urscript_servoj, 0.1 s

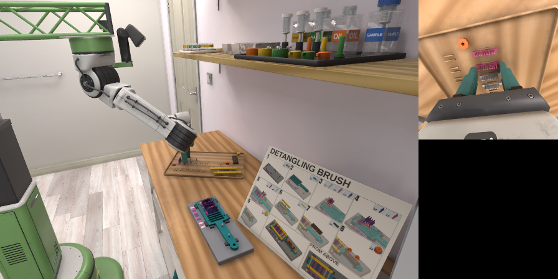R joints 43 60 -119 126 49 -87 120, 667 139 31, 0 0 -100, 48 88 0, 50. Torso joints 536. Base. Camera 412 -997 620, 30 87 -38, 94 -34 -4
servoj([0.7572, 1.0504, -2.0768, 2.1911, 0.8619, -1.5147, 2.0911])
rq_move(118)
set_torso([0.536])
set_base([0.000, 0.000, 0.0000])

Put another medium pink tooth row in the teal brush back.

rq_move(159)
set_base([0.000, 0.000, 0.0001])
